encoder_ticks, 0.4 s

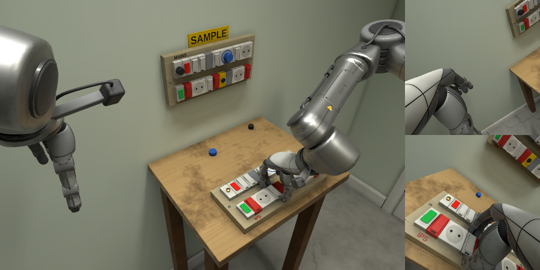R joints 87 44 -88 133 -132 89 -67, 453 -71 43, 0 0 -100, 100 -3 0, 44, tips 14 20 134, 26 80 135, 8 81 135, -11 47 60. L joints 45 90 -9 114 -94 90 -143, 503 365 314, 0 0 -100, -100 0 0, 104, tips 9 10 133, 25 -112 135, 6 -113 135, -11 -113 131. Torso joints 634. Base. Camera 140 355 605, 67 -43 -60, -56 -83 -2
3037,2553,1049,3561,550,3059,1282,44,14,20,134,26,80,135,8,81,135,-11,47,60,2563,3070,1948,3344,977,3067,417,104,9,10,133,25,-112,135,6,-113,135,-11,-113,131,634,0,0,2048

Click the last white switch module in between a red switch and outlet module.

3080,2584,1084,3548,618,3044,1241,58,13,13,134,26,88,135,8,89,135,-11,44,66,2562,3070,1948,3344,977,3067,417,104,9,10,133,25,-112,135,6,-113,135,-11,-113,131,634,0,0,2048
